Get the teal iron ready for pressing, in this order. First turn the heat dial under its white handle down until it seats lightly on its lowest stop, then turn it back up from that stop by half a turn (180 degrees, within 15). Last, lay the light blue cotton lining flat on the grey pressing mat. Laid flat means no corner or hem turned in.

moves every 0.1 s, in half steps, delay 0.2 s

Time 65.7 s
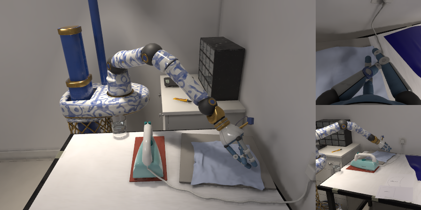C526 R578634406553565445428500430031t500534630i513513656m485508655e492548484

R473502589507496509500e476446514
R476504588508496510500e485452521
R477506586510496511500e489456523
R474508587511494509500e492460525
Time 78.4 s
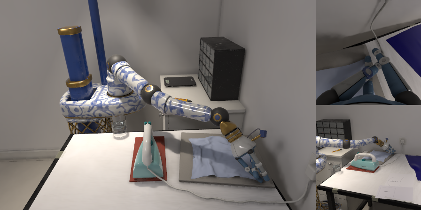C526 R589644394551563442425500434031t500534630i513513656m484508656e492596479

R503486495e543468533
R501474494e522474513
R500468504e463496469
R489466514e419510433
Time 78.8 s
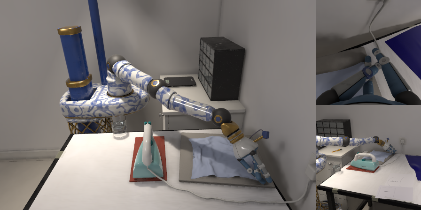C526 R590642392552563442425500434031t500534630i513513656m484508656e499590483

R478480533
R471470546
R462464557
R468472546
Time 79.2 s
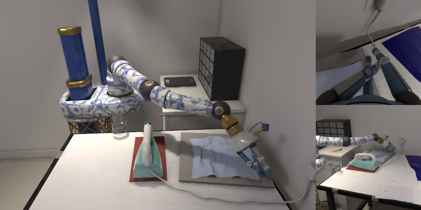C526 R587635396551563441425500434031t500534630i513513656m484508656e481592471

R484486523
hold
hold
hold
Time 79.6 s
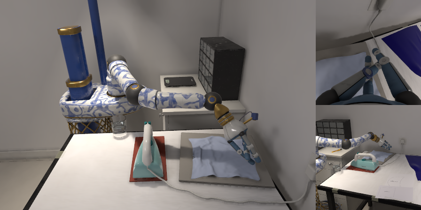C526 R582631404551563442425500434031t500534630i513513656m484508656e473592466

hold
R495488509
R488472521
R479456532499498502500
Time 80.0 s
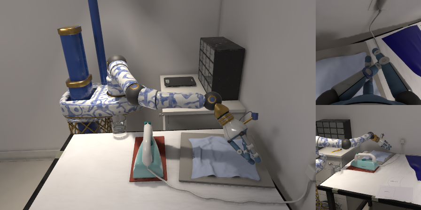C526 R582630404551563442425500434031t500534630i513513656m484508656e472592466

R475446539501496503500e462486485
R475440543502494501500e462484485
R474438545502494501500e461480487
R474438545502496501500e468472488
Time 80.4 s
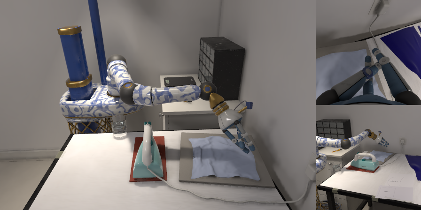C526 R577619412552563443427500432031t500534630i513513656m484508656e464589463

R475440543502496501500e471472490
R478446538502496501500e476478493
R481454533
R486466524502498501500
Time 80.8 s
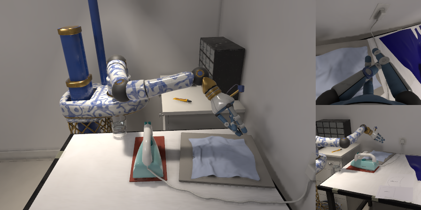C526 R572607420554564445429500430031t500534630i513513656m484508656e458584461

R490476517
R495488509
R500496504
hold
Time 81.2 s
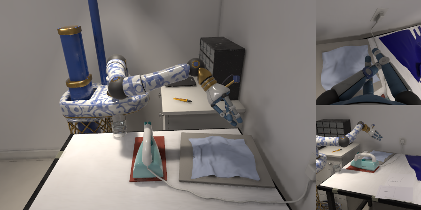C526 R569601424554564446429500429031t500534630i513513656m484508656e456581460

hold
Rt500499501
Rt500484512i509504501m492505501
Rt500454524i528514501m473516501
Rt500424524i543521497m460524497
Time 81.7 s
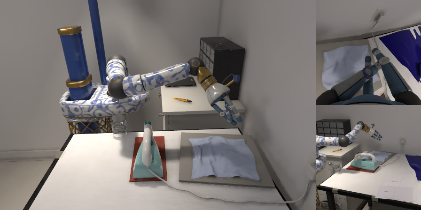C526 R569601424554564446429500429030t500531633i514513656m483509656e456581460

Rt500405507i548524491m454527491
Rt500431496i536518490m465520490
Rm479512492
Rt500484494
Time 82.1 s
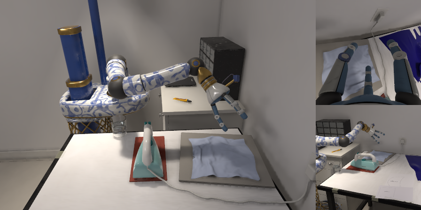C526 R569601424554564446429500429124t500434653i562537651m438536651e456581460

hold
Ri501500499
Rt500498499
hold
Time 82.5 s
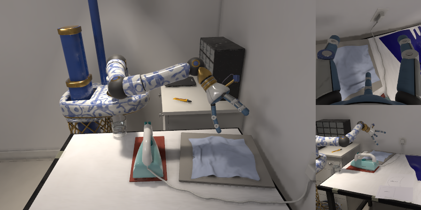C526 R569601424554564446429500429142t500419647i571541647m429541647e456581460

hold
hold
hold
hold
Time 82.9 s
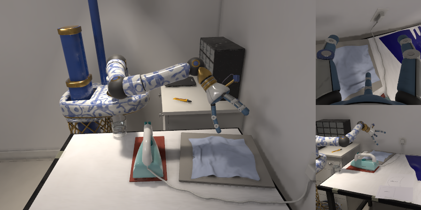C526 R569601424554564446429500429142t500418647i571541647m429541647e456581460

hold
hold
hold
hold
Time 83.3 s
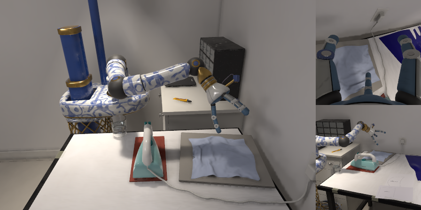C526 R569601424554564446429500429142t500418647i571541647m429541647e456581460

done
